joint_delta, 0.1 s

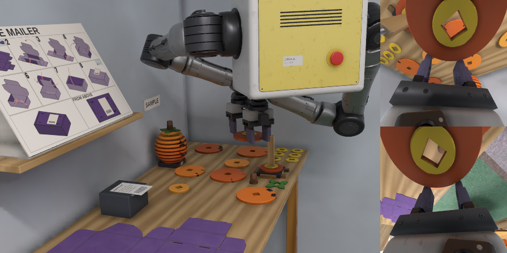R joints 32 14 -69 121 39 -115 73, 300 4 180, -1 0 -100, 18 -98 0, 48. L joints 82 18 -113 103 75 -67 -80, 437 28 181, 2 1 -100, -17 98 0, 48. Torso joints 470. Base. Camera -1084 465 592, 96 -15 -24, -17 -98 -5

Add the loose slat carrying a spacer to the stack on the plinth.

R576596478523584565508499 L496427526409547487467499 B500500500
